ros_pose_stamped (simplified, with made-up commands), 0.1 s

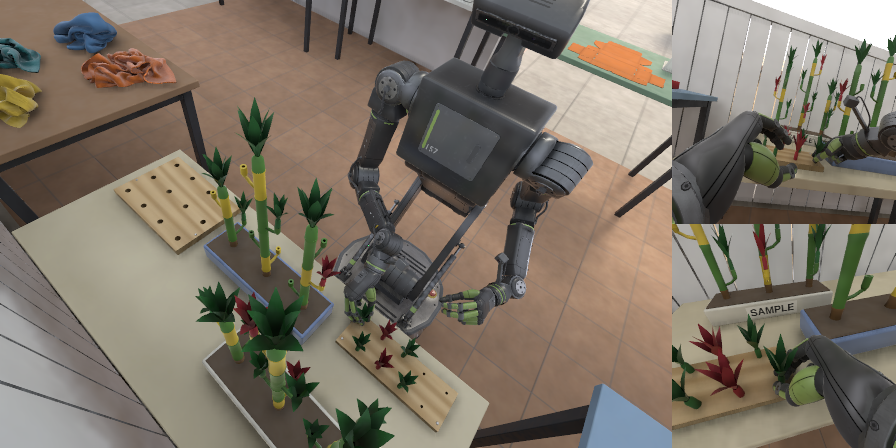R 433 65 13, 32 56 -76, 87 -49 0, 6, tips 15 35 124, 24 55 125, 6 57 126, -10 40 66, -22 39 59. L 269 214 74, 57 -74 -35, -76 -32 -56, 28, tips 14 -25 125, 24 -68 125, 6 -69 125, -10 -41 66, -21 -40 59. Base. Camera 813 142 872, -53 -31 -79, -64 76 13
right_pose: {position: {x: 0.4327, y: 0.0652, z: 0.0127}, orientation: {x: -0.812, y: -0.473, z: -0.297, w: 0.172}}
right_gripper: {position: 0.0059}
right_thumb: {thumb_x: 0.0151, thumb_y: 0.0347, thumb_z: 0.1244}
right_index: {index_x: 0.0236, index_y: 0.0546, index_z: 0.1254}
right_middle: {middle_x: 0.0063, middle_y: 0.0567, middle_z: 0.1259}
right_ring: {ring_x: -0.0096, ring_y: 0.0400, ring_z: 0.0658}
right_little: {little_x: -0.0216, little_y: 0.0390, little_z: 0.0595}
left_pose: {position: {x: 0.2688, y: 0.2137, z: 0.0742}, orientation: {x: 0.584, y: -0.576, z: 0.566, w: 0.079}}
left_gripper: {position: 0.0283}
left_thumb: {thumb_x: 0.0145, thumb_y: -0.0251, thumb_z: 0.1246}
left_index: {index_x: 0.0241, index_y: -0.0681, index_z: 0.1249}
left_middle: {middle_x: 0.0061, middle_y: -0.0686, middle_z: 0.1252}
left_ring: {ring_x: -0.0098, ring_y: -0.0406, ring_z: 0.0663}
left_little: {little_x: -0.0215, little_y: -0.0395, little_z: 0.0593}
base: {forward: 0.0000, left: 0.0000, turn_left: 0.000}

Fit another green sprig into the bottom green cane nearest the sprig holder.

right_pose: {position: {x: 0.4323, y: 0.0655, z: 0.0137}, orientation: {x: -0.812, y: -0.472, z: -0.297, w: 0.173}}
right_gripper: {position: 0.0000}
right_thumb: {thumb_x: 0.0159, thumb_y: 0.0464, thumb_z: 0.1215}
right_index: {index_x: 0.0225, index_y: 0.0516, index_z: 0.1244}
right_middle: {middle_x: 0.0057, middle_y: 0.0502, middle_z: 0.1229}
right_ring: {ring_x: -0.0097, ring_y: 0.0399, ring_z: 0.0629}
right_little: {little_x: -0.0205, little_y: 0.0390, little_z: 0.0566}
left_pose: {position: {x: 0.2687, y: 0.2136, z: 0.0742}, orientation: {x: 0.584, y: -0.576, z: 0.566, w: 0.079}}
left_gripper: {position: 0.0284}
left_thumb: {thumb_x: 0.0145, thumb_y: -0.0246, thumb_z: 0.1242}
left_index: {index_x: 0.0241, index_y: -0.0685, index_z: 0.1249}
left_middle: {middle_x: 0.0062, middle_y: -0.0694, middle_z: 0.1252}
left_ring: {ring_x: -0.0098, ring_y: -0.0406, ring_z: 0.0659}
left_little: {little_x: -0.0213, little_y: -0.0395, little_z: 0.0590}
base: {forward: 0.0001, left: -0.0001, turn_left: 0.000}
